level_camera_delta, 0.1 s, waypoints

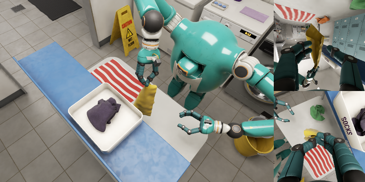R 51 565 417, -5 92 -40, -92 -20 -34, 0, tips 0 -5 144, 12 1 145, -12 2 146. L 242 788 347, -94 20 29, -29 0 -96, 40, tips 0 29 146, 12 -28 146, -12 -28 147. Base. Camera 1809, 2 83 55, 100 -2 0

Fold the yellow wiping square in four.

R500501500500499500500t500529480i500478487m500477486 L491500501500500500496t500496499i500503500m500504499 B500500500
